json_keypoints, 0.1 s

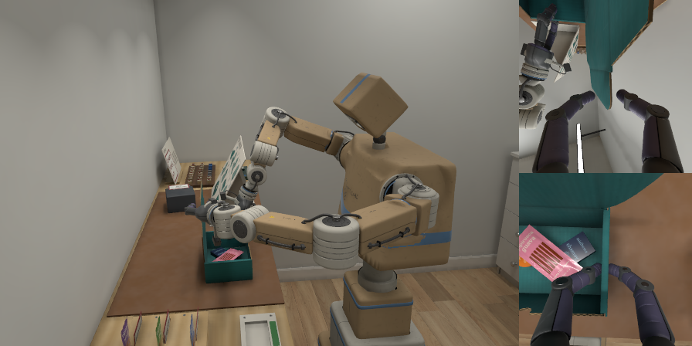R 486 -127 59, 42 1 -91, 1 -100 0, 3, tips 0 -11 145, 0 9 146. L 562 59 246, 32 -93 -18, 95 32 0, 32, tips 0 25 147, 0 -24 146. Base. Camera 487 1186 693, -8 -95 -30, -100 9 -3
{"right": {"points": [435.6, -127.3, 167.8, 485.9, -115.0, 59.0, 486.2, -138.3, 59.0], "thumb": [0.0, -11.1, 145.2], "index": [0.0, 8.7, 145.8]}, "left": {"points": [523.9, 170.5, 266.8, 586.4, 67.0, 245.8, 537.6, 50.3, 245.7], "thumb": [0.0, 24.7, 146.5], "index": [0.0, -23.5, 146.2]}, "base": [0.0, 0.0, 0.000]}

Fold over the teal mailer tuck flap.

{"right": {"points": [434.9, -127.6, 168.5, 485.3, -116.8, 59.7, 485.6, -136.8, 59.6], "thumb": [0.0, 16.1, 129.6], "index": [0.0, -27.0, 121.2]}, "left": {"points": [523.7, 170.4, 266.9, 582.9, 65.8, 245.9, 540.7, 51.4, 245.9], "thumb": [0.0, 18.7, 145.5], "index": [0.0, -19.5, 146.2]}, "base": [0.0, 0.1, 0.000]}
